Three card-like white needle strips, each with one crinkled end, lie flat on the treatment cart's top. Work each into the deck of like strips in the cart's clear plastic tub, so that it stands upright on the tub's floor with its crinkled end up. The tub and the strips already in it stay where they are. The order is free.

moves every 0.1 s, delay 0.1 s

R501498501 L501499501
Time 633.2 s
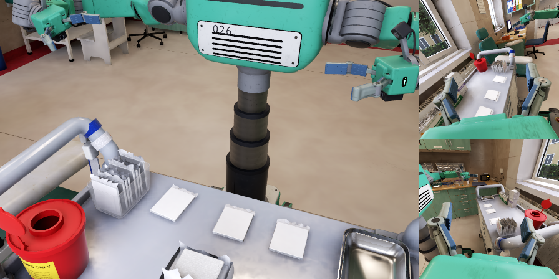C534 R425566462579507439439523424116e387580578 L564571405401507492493507600116e689573455

B498504500
B494514500
B489529500
B484543499
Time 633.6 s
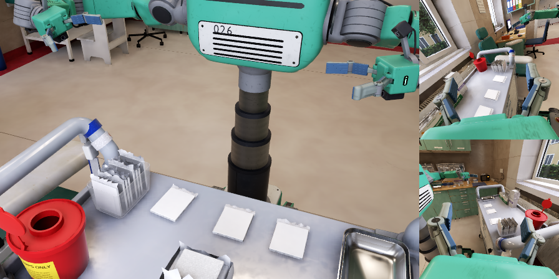C534 R427567462579506439439523424116e389580578 L565570406401508492493507600116e691573455

B479553499
B477558499
B477557500
B479552500
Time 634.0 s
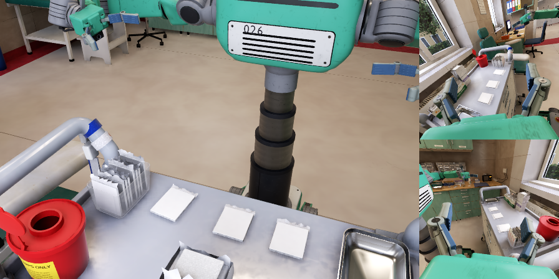C534 R453566462579507439439523424116e410578577 L591571405401507492493507600116e713575456

R494501502 B481543500
B486532499
B492518500
hold
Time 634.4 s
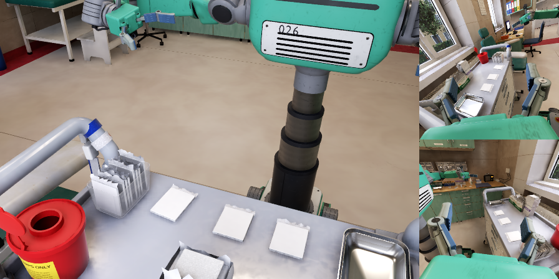C534 R473565461578508438438523425116e431580578 L611571404400506493493507600116e733573454

hold
hold
hold
hold
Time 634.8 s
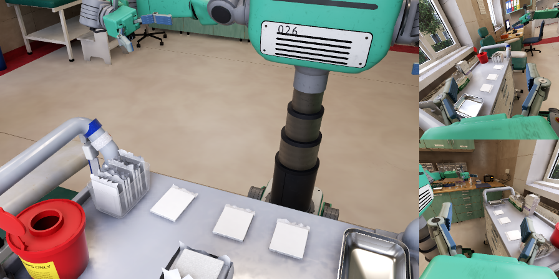C534 R469567462578507438439523424116e433581578 L608571405401507493493507600116e734573453

hold
hold
hold
hold
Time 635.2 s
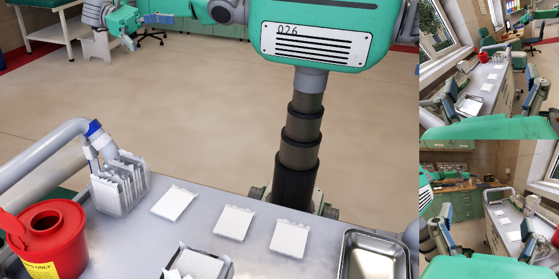C534 R471566461579507438439523424116e433580578 L610571404401507492493507600116e735573454

hold
R504501498502503501460 B500500500
R510505492504506503500e499492502
R519512484507511505500e497482498
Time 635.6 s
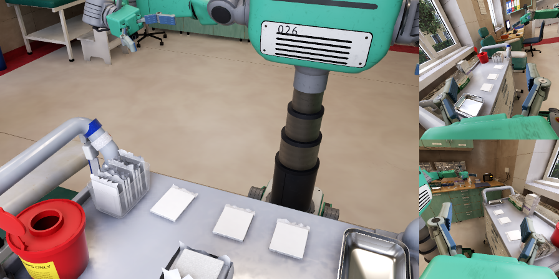C534 R472567461577509437437524427116e433580578 L609571405401507493493507600116e735573454

R526517476510515507500e495476492
R531520473510516507500
R531518472509515507500
R531519474508513505500e492451470
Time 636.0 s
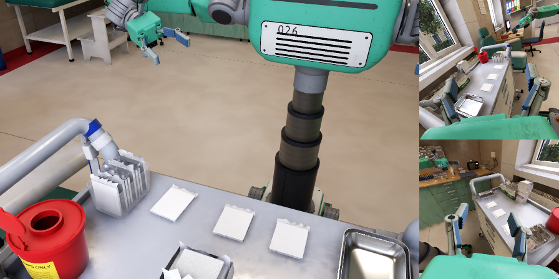C534 R483574451562524425422526443076e431571575 L609571405401507493493507600116e735573454

R526514480505510504500e499432468
R518509486503508503500e509416470
R512508489503508503500e520412466
R512509488504508503500e526418459
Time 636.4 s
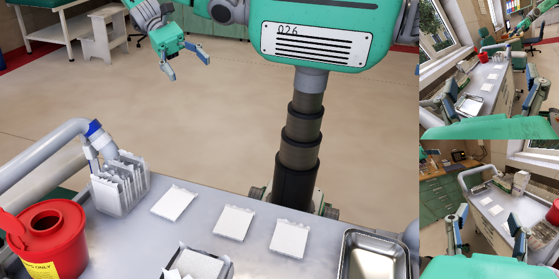C534 R492581442550533420414525456076e430545562 L610571404401507492493507600116e735573454

R514509487504507503500e530431454
R518512484504508503500e535438444
R523516480505510504500e543444431
R527519476506511505500e549455424
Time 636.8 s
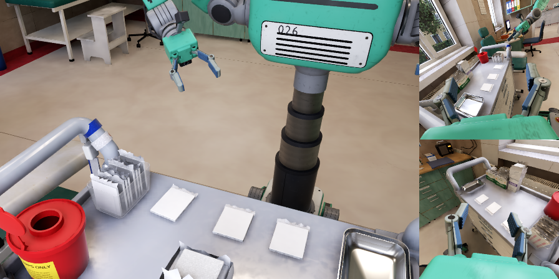C534 R499586436539539417408524468076e442515544 L610571405401507493493507600116e735573454

R532523472506513505500e553469419
R537526467506516506500e557484415
R540530465507517506500e557498417
R541531465507517506500e556510424
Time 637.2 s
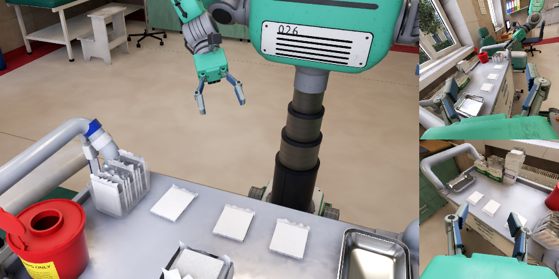C534 R513596423519550415402518489076e464501511 L610571404401507493493507600116e735573454

R540532466507516506500e565513432
R540532466506516505500e578514440
R540532466505516505500e577520449
R540533466505516505500e555537453
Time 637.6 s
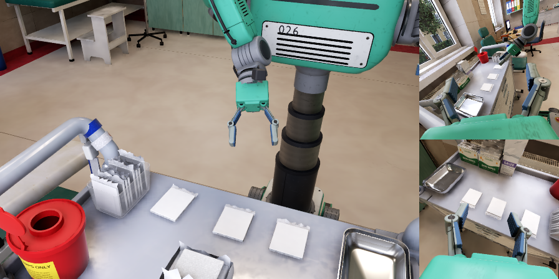C534 R529610408495558419401510513076e491506482 L610571404401507493493507600116e735573454

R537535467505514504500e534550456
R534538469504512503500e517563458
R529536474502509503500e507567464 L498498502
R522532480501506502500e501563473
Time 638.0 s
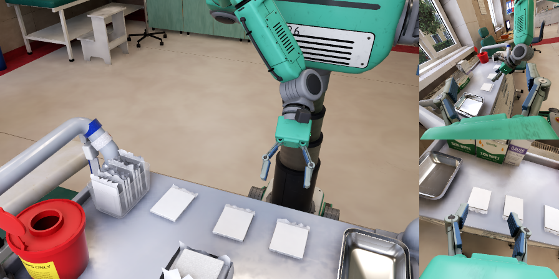C534 R545626395476563426405501532076e508524464 L610571404401507493493507600116e735573454

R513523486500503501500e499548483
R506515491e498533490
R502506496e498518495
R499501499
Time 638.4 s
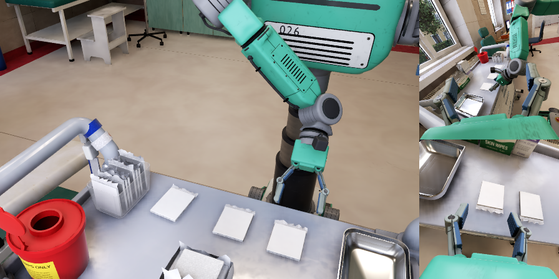C534 R551636390471563428407499536076e508544456 L610571404401507493493507600116e734573454

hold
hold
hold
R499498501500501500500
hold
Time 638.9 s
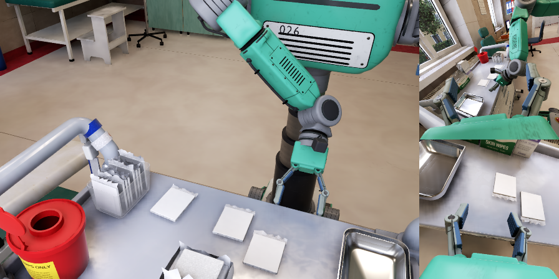C534 R551636389472563427407500536076e508546456 L610571404401507493493507600116e734573454

R495498503
R488498506
R477498510500500499500
R467498513
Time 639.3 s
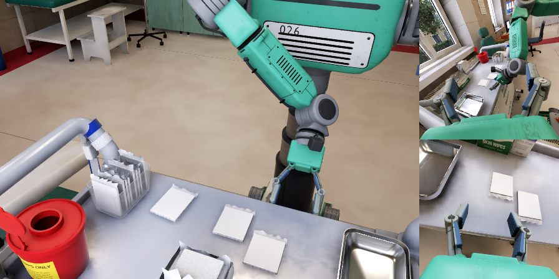C534 R548636391471563428407500537076e506545456 L610571404401507493493507600116e735573454

R459498516
R456498518501500500500
R459498518
R465499515e477492510
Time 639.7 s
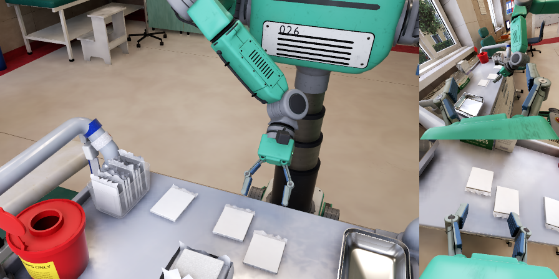C534 R531636397472564428407500536076e493541460 L610571404401507493493507600116e735573454

R476500510
R486500506
R494500504
hold
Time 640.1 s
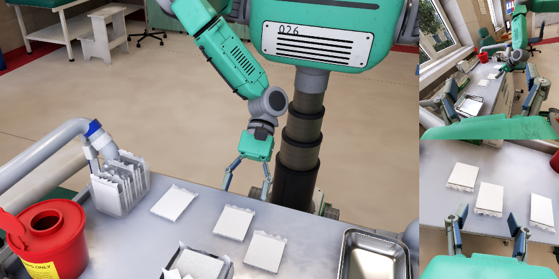C534 R523636400472564428407500536076e485539463 L610571404401507493493507600116e735573454

hold
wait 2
R499498501
R499497502
hold
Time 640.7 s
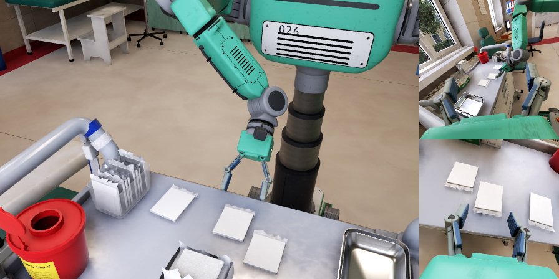C534 R522636400472564429407500537076e485539464 L610571404401507493493507600116e735573454

R499498502500500499500
hold
hold
R499502500
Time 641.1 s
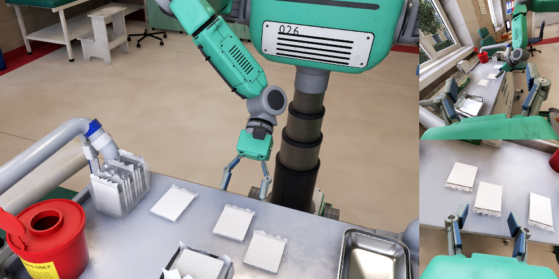C534 R522636401472564429407500537076e484539464 L610571404401507493493507600116e735573454

R499505498
R498510496
R497512494500500501500
R496511493
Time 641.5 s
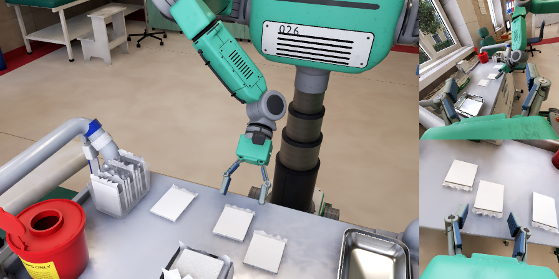C534 R522639399472564429407500537076e484541463 L610571404401507493493507600116e735573454

R497508493
R498504495
R498502498
hold
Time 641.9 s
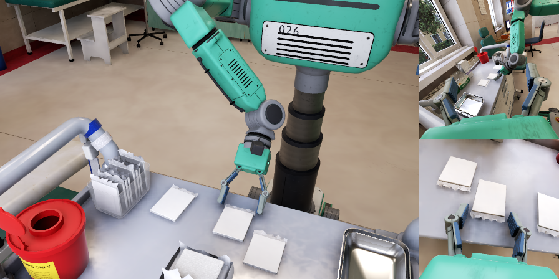C534 R521642396472564429407500537076e485545462 L610571404401507493493507600116e735573454

R499499501
R500499501500500500485
hold
hold
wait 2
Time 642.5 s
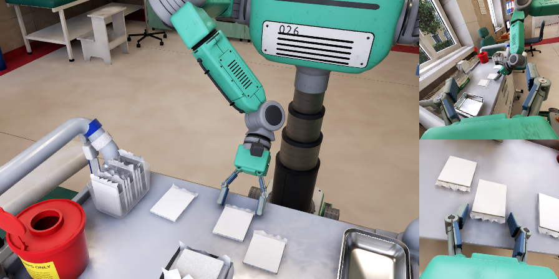C534 R521643396472564429407500537072e485545462 L610571404401507493493507600116e735573454

hold
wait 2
R499495501500500500490
R498489501500499500500
R497478502501497503500
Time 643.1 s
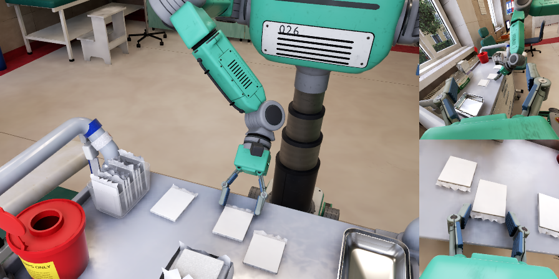C534 R521643396472564429407499537067e485545462 L610571404401507493493507600116e735573454

R495467503503495506500
R491457504506490511500e505456516
R486451506508485516500e507447522
R481451508511480522500
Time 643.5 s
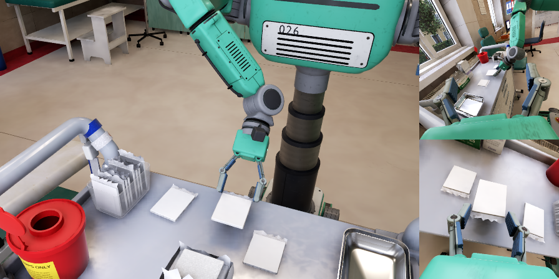C534 R519631396472565429405490529067e485533466 L610571404401507493493507600116e735573454

R477455509512476525500
R475462509514474527500
R474467509514474528500
R473472510514473528500
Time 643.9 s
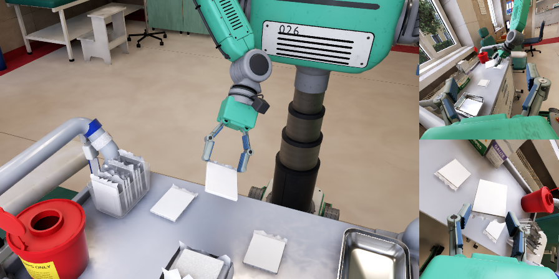C534 R510613399473567431410456493067e488511478 L610571404400507493493507600116e735573454

R473475510514473527500e526469524
R472478510514473527500e530473522
R472480511514472527500e533477518
R472482511514472527500e533482515
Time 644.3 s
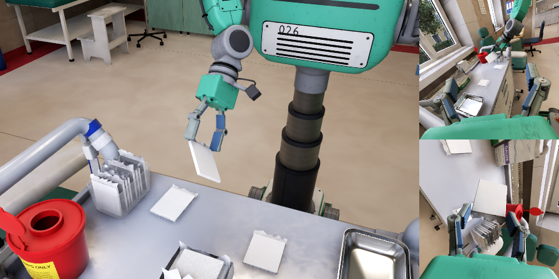C534 R499603403472569434444432453067e497498489 L610571404401507493493507600116e735573454

R471483511514472526500e532486512
R471486511514472526500e527491508
R471487511514471526500e520493506
R470489511514471526500e512496504
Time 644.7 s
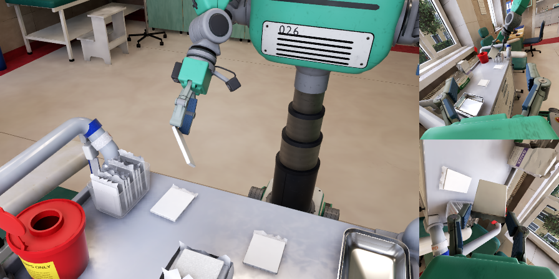C534 R487596407472572436496433426067e508491496 L610571404401507493493507600116e735573454

R470491511514471525500e505497504
R470492511513471525500e498499503
R470495511513471524500
R469498511514471524500
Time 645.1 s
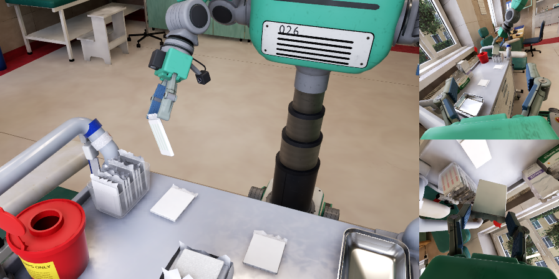C534 R475592411472574439549456425067e508489498 L610571404401507493493507600116e735573454

R470503511513472523500
R473507510511476519500
R477510509508481514500
R484509507505488509500
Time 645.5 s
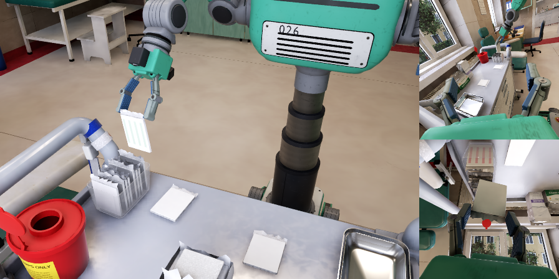C534 R463594415472576441584490447067e501490500 L610571404401507493493507600116e735573454

R491507505503495505500
R497503502501498502500
hold
hold
